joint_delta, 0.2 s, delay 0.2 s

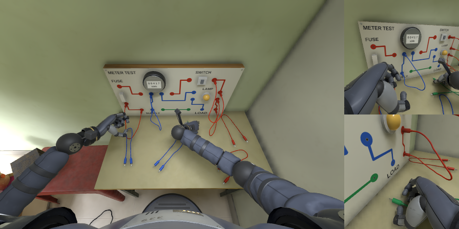R joints 29 10 -59 76 -20 -87 145, 583 -106 13, 58 13 -81, 22 -98 0, 17, tips 17 24 107, 17 69 108, 6 44 74, -10 40 66, -22 39 59. L joints -15 51 -4 124 60 -31 30, 450 203 192, 19 -67 -72, -97 0 -26, 17, tips 17 -24 107, 17 -69 108, 6 -43 74, -10 -40 66, -21 -39 60. Torso joints 749. Base. Head 0 52. Camera 126 0 694, 62 0 -78, 0 -100 0

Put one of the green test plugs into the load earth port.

R509457516434486482537491t501505500i501491500m500500500r500500500l500500500 L500499500501499499501501t500500500i500500500m500500500r500500500l501500499 B500500500 E500500
